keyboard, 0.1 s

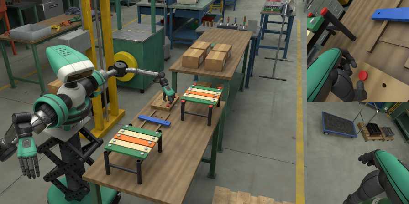R -534 873 1017, 1 100 1, 36 0 -93, 96, tips 15 -12 123, 21 106 124, 4 106 125, -13 107 122, -28 104 102. L 94 1126 2030, 0 100 0, -57 0 82, 20, tips 17 -22 106, 17 -71 108, 6 -44 74, -10 -40 66, -21 -39 60. Base. Camera 1179, -1 48 88, 100 2 0

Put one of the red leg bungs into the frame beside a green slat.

L> d1 f8
